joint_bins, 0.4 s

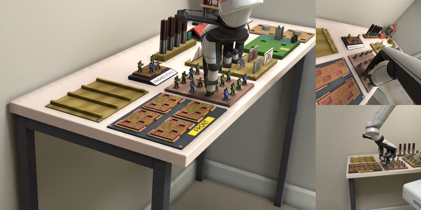R joints -23 20 118 -65 70 110, 543 47 38, 0 -3 -100, 25 -97 3, 0, tips 22 52 176, 23 81 178, 9 62 100, -14 57 89, -30 57 80. Torso joints 464. Camera 427 1264 501, 18 -90 -40, -98 -22 5

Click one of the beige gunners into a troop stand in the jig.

123 123 111 131 150 106 0 128 128 128 128 128 128 128 129 125 128 129 126 127 129 126 128
